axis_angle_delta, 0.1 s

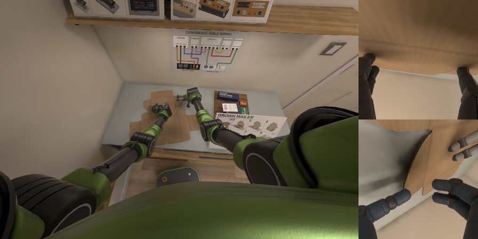R 731 -140 39, 46 55 -70, -10 81 58, 30, tips 0 -19 127, 12 28 131, -12 28 131. L 720 56 19, 75 -6 -66, 4 100 -5, 126, tips 0 76 145, 12 -77 146, -12 -74 147. Base. Camera 93 -11 892, 46 -8 -88, -18 -98 0

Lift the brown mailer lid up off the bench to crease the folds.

right position: 0.0 -0.5 -1.0; rotation: 0.89 -0.01 -0.46 0.2; gripper: 3.9; thumb: 0.0 -0.9 0.2; index: 0.0 0.0 0.0; middle: 0.0 0.0 0.0
left position: -0.4 0.1 -1.4; rotation: -0.47 0.83 -0.31 1.3; gripper: 12.0; thumb: 0.0 -1.2 0.5; index: 0.0 0.6 0.3
base: 0.0 0.0 0.0
